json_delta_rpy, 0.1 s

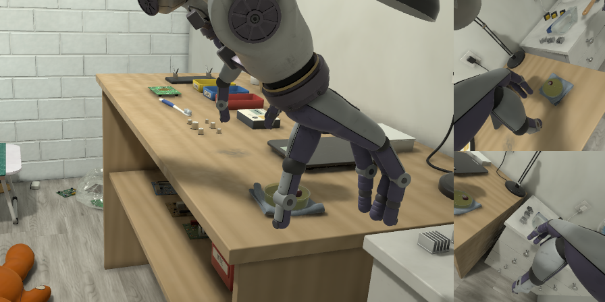R 590 -451 122, 0 0 -100, 100 6 0, 98, tips 16 -6 137, 28 108 138, 5 108 138, -17 109 134. L 630 -79 130, -5 2 -100, -94 34 5, 59, tips 17 -14 136, 26 -89 138, 5 -90 138, -15 -90 134. Camera 291 -954 368, 31 90 -31, 95 -31 6

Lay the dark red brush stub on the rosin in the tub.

{"left": {"position": {"x": -5.6, "y": 9.7, "z": 6.3}, "rotation": {"roll": -0.5, "pitch": -1.0, "yaw": -0.4}}}
